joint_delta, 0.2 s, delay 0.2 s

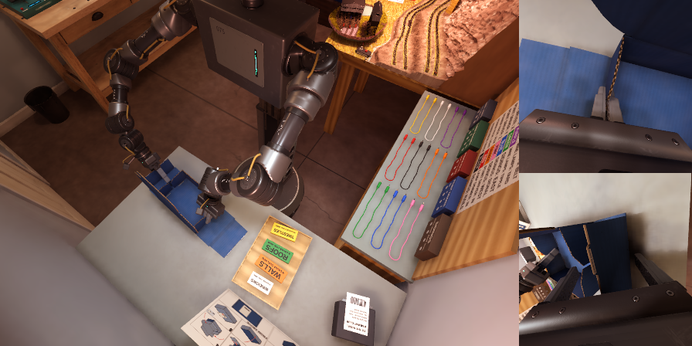R joints 54 38 -87 79 -39 7 -58, 520 -168 48, 8 63 -78, 2 -78 -63, 100. L joints 71 13 -122 88 -43 -42 -22, 533 114 24, 45 -1 -89, -2 -100 0, 3. Torso joints 926. Base. Camera 663 536 1088, -36 -32 -88, -63 78 -3

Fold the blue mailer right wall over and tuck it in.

R496506507553518444507501 L492497492492517487493498 B500500500
